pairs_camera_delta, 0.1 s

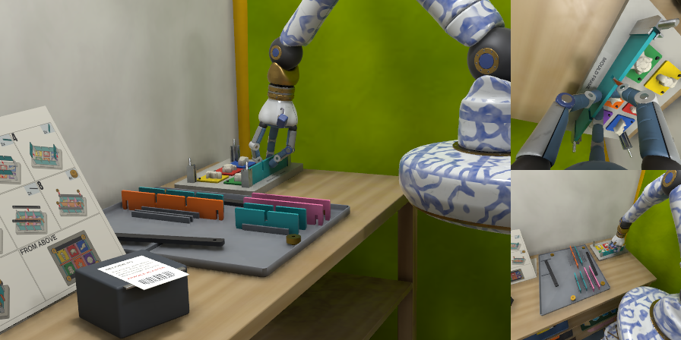R 39 -15 1921, -11 97 23, -89 -20 41, 22, tips 0 2 142, 16 18 144, -23 19 145. Base. Camera 1286, -4 -97 -24

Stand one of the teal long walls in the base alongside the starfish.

position x=+4 y=+0 z=-4 rotation rx=+0.0 ry=+0.5 rz=+0.2 grip=-2 thumb thumb_x=+0 thumb_y=+4 thumb_z=-2 index index_x=+0 index_y=-7 index_z=-1 middle middle_x=+0 middle_y=-5 middle_z=-1 | base forward=+0 left=+0 turn_left=+0.0
